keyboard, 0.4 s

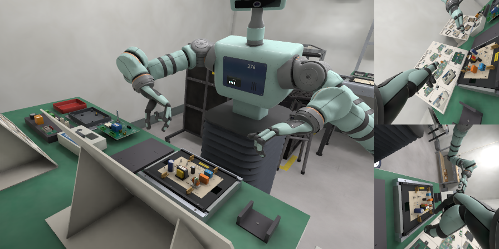R -69 299 595, -8 89 -46, 97 -3 -24, 19, tips 13 17 105, 13 61 105, 6 37 62. L 212 296 454, -31 91 -28, 86 39 31, 0, tips 54 -81 67, 19 -67 88, 4 -71 93. Camera 448, 3 43 90, 100 -7 0

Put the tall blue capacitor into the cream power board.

R> a29 r12 w24 L> d15 r12 s13
